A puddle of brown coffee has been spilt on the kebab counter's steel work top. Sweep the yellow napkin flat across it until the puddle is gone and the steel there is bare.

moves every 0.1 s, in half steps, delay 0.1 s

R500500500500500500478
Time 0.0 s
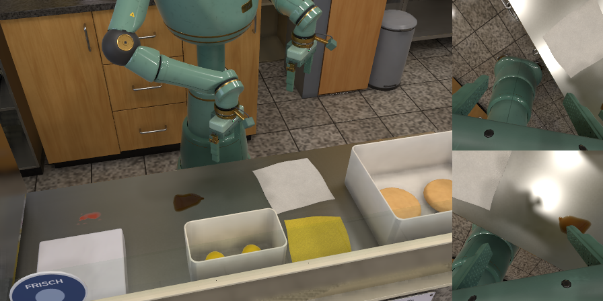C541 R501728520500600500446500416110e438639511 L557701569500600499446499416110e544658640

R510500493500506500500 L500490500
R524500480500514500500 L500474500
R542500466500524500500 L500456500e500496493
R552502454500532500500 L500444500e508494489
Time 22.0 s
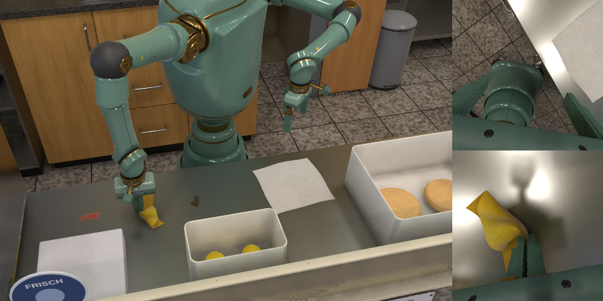C541 R435767494500600500402500479003e434639495 L557741569499600499446499416110e601674626

R525504486
R542504478
R556502473
R562504471
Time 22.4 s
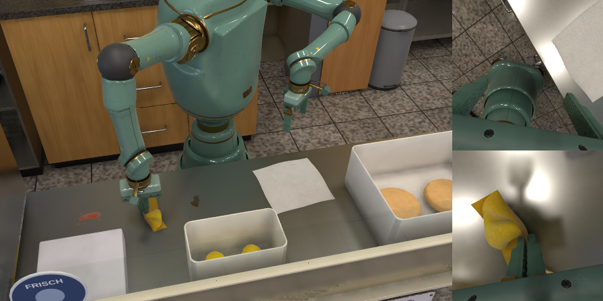C541 R442767489499600500402499479003e442639492 L557741569499600499446499416110e601674626

R564504469
R564502469
R564502469
R565504475
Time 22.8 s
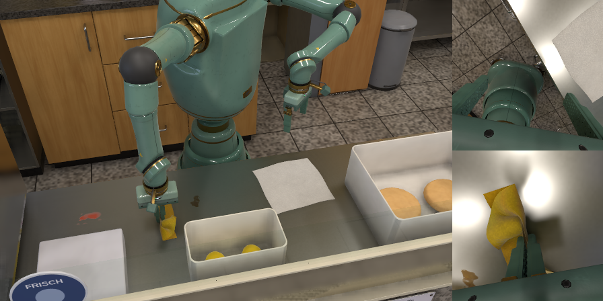C541 R453767484499600500402499479003e452639489 L557741569499600499446499416110e601674626

R566502483
R566502493
R567504503
R567504509501500498500
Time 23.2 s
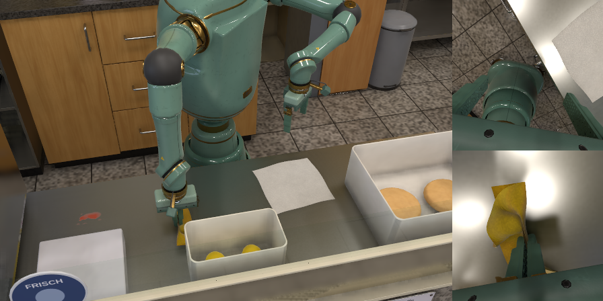C541 R466767480499600500402499479003e466639487 L557741569499600499446499416110e601674626

R567502513
R564502516
R564502521
R554502531
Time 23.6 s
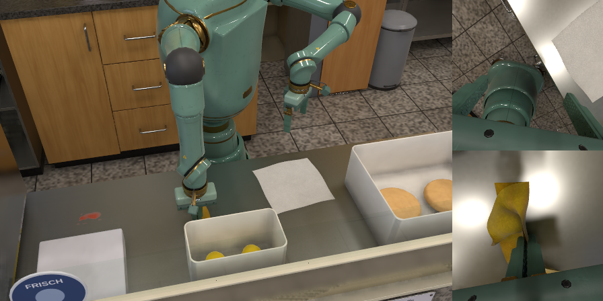C541 R480767483499600500402499479003e477639488 L557741569499600499446499416110e601674626

R536502545
R502502548
R470502542
R447502523
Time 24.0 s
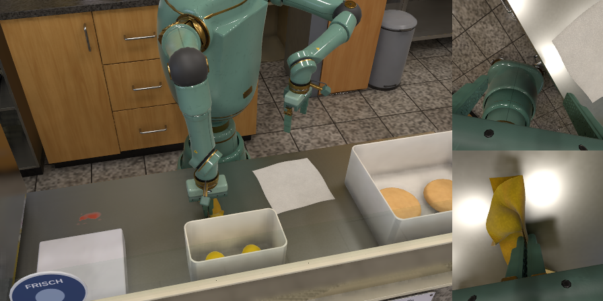C541 R485767491500600500402500479003e479640488 L557741569499600499446499416110e601674626

R436502504
R437502485
R445502471
R475502463
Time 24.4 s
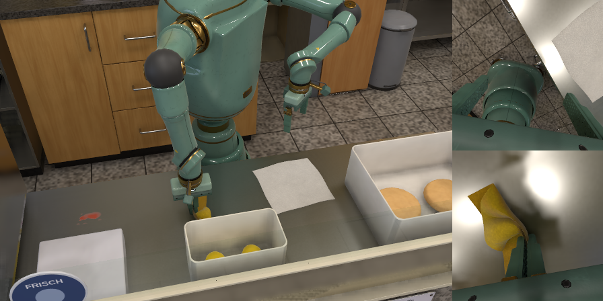C541 R473767490500600501402501479003e465640487 L557741569499600499446499416110e601674626

R511504461
R542504476
R560502496
R559502517
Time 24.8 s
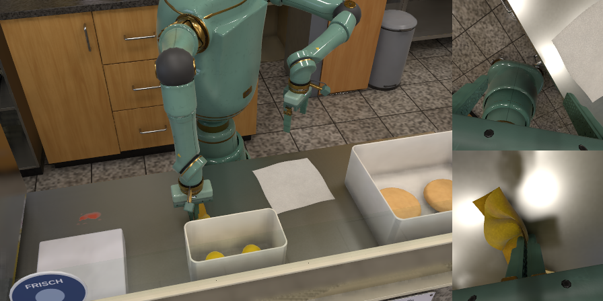C541 R479767486500600500402500479003e476639488 L557741569499600499446499416110e601674626

R551502531
R523502543
R489502546
R460502533
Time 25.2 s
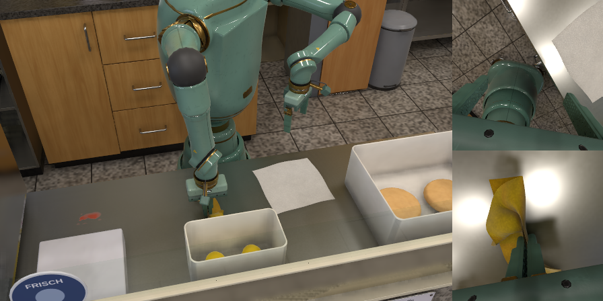C541 R485767493500600500402500479003e475640487 L557742569499600499446499416110e601674626

R440502512
R432502496500500500500
R430502487
R430502485
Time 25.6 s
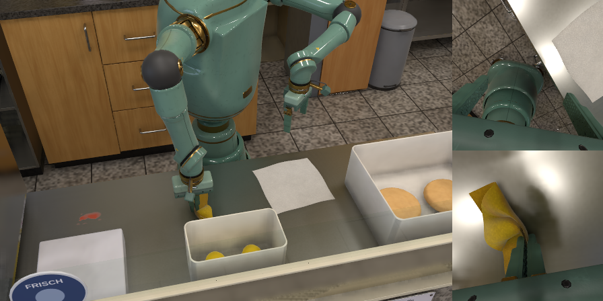C541 R473767494501600501402501479003e462640487 L557741569499600499446499416110e601674626

R428502483
R429504486
R428504491
R427502492
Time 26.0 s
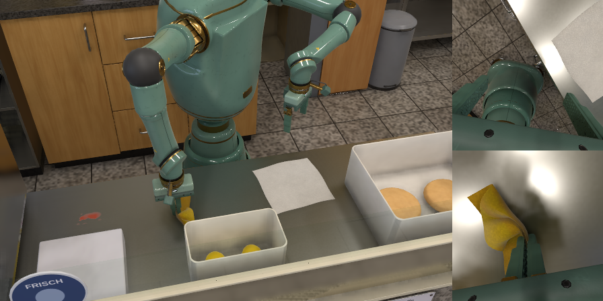C541 R461767491501600501402501479003e454640488 L557741569499600499446499416110e601674626

R426502497
R427502500499500502500
R428502501
R437504502
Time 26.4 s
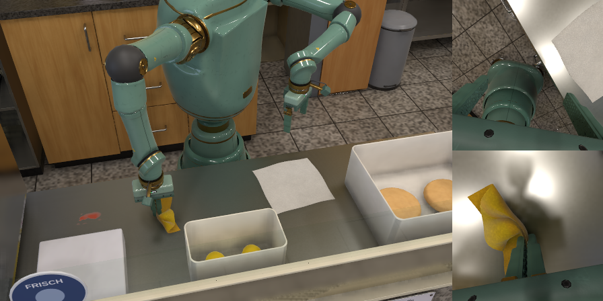C541 R445767491501600500402501479003e441639492 L557741569499600499446499416110e601674626

R449504503
R466504503
R482504502
hold
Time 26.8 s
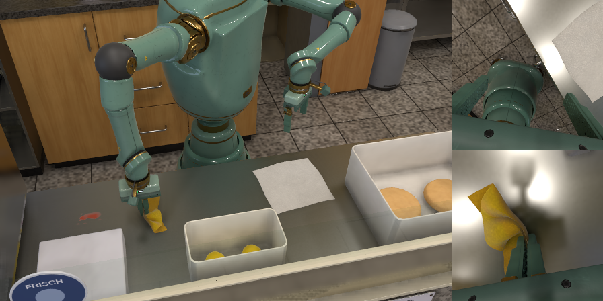C541 R439767491501600500402501479003e437639494 L557741569499600499446499416110e601674626

hold
R497498500500500500531
R496496502499500502540
R496492502499500502540
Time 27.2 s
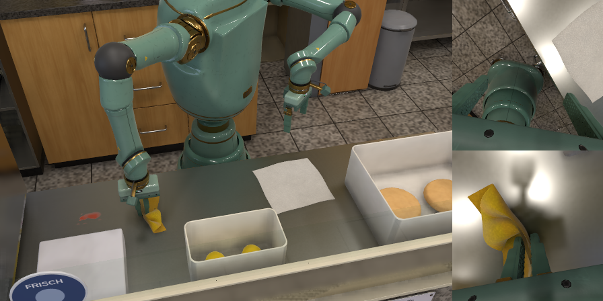C541 R438767491501600500402501479026e437639494 L557741569499600499446499416110e601674626

R499482502500500500540
R500458500500500500537
R499434502
R500416503
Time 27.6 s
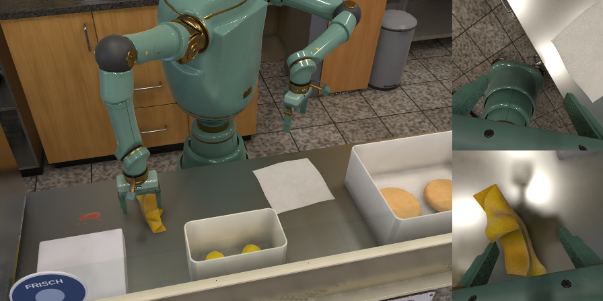C541 R438761491500600500402500479088e438635495 L557741569499600499446499416110e601674626

R499406502
R500410500
R500424503
R500456503
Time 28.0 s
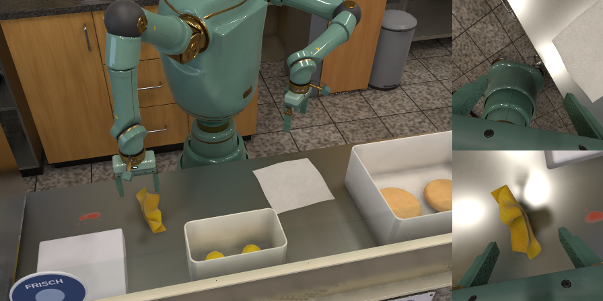C541 R438740491500600499402500479088e447614504 L557741569499600499446499416110e601674626

hold
hold
hold
hold
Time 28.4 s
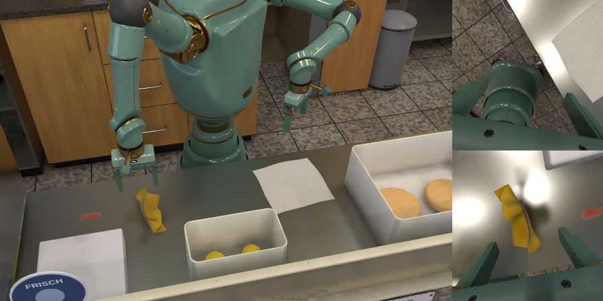C541 R438739491500600500402500479088e448613505 L557741569499600499446499416110e601674626

hold
hold
hold
hold
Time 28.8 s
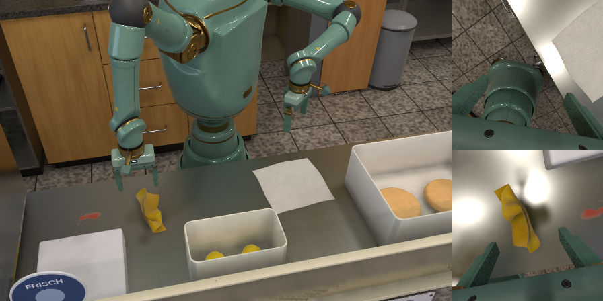C541 R438739491500600500402500479088e448613505 L557741569499600499446499416110e601674626

hold
hold
hold
hold
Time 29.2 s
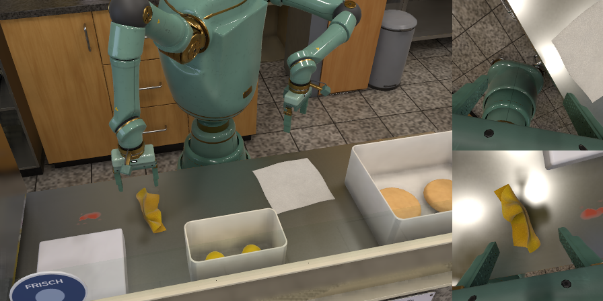C541 R438739491500600500402500479088e448613505 L557741569499600499446499416110e601674626

hold
hold
hold
hold
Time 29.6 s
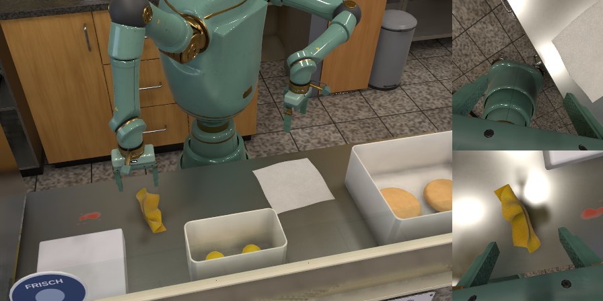C541 R438739491500600500402500479088e448613505 L557741569499600499446499416110e601674626

done
